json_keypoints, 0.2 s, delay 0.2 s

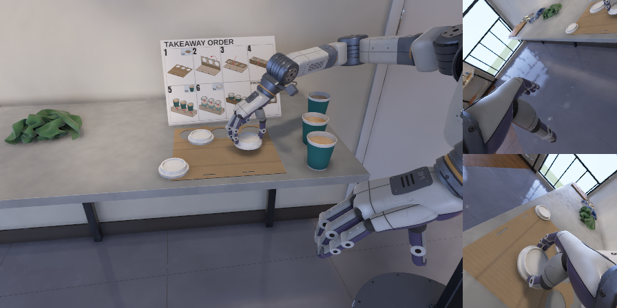R 573 -295 811, 0 0 -100, 95 30 0, 67, tips 15 6 124, 24 86 125, 6 89 125, -10 43 55, -22 42 51. L 451 270 952, 1 0 -100, -95 31 -1, 96, tips 15 12 123, 21 -106 124, 4 -106 125, -13 -107 122, -28 -104 102. Base. Camera 640 563 1279, -2 -85 -52, -100 2 0
{"right": {"points": [573.0, -295.0, 931.2, 532.1, -307.7, 811.0, 614.8, -282.0, 811.3], "thumb": [15.2, 5.9, 124.1], "index": [23.8, 86.4, 125.4], "middle": [5.9, 88.8, 125.2], "ring": [-9.9, 43.2, 55.4], "little": [-21.9, 41.7, 51.0]}, "left": {"points": [449.8, 270.1, 1071.7, 395.4, 288.3, 951.4, 505.6, 251.9, 952.1], "thumb": [15.1, 12.0, 123.1], "index": [21.1, -105.7, 124.2], "middle": [4.0, -106.2, 125.3], "ring": [-12.5, -106.9, 121.6], "little": [-28.1, -104.4, 102.2]}, "base": [0.0, 0.0, 0.000]}

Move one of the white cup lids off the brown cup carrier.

{"right": {"points": [522.6, -351.9, 928.0, 487.0, -360.5, 808.2, 557.1, -343.0, 807.9], "thumb": [16.0, 20.9, 123.3], "index": [22.7, 78.6, 125.3], "middle": [5.9, 79.4, 124.0], "ring": [-10.0, 43.5, 55.2], "little": [-21.5, 41.7, 51.0]}, "left": {"points": [449.7, 269.8, 1071.9, 395.4, 288.1, 951.6, 505.5, 251.7, 952.2]}, "base": [0.0, 0.2, 0.000]}
